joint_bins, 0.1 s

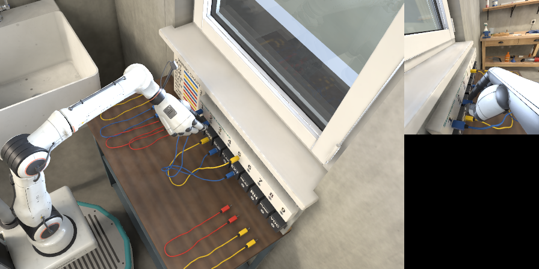R joints -13 7 88 -76 85 111, 702 -46 195, 64 -9 -77, -13 -99 0, 0, tips 20 52 177, 23 83 179, 10 64 88, -14 61 79, -31 60 72. Torso joints 179. Base. Camera 226 -631 1248, 35 43 -83, 83 -56 7

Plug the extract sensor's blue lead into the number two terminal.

128 128 128 128 128 128 0 129 129 127 128 127 128 128 128 128 128 128 128 128 128 128 128 128 128 128
